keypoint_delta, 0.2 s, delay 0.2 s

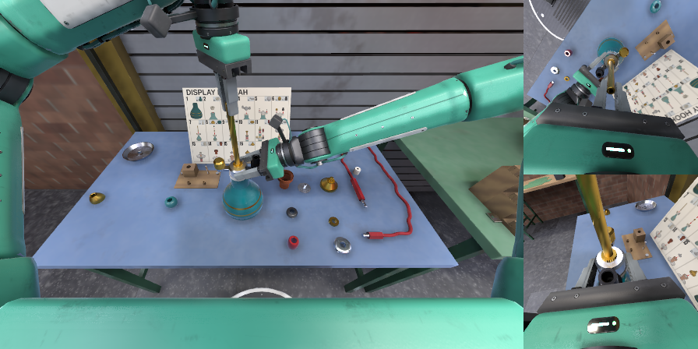R -60 358 346, -90 43 5, 6 0 100, 53. L -66 176 347, 1 100 0, -59 1 80, 15. Base. Head 0 48. Camera 543, 0 75 67, 100 0 0

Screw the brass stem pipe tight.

R499506500503505508502506489 L499500501511500487491499509 B500500500
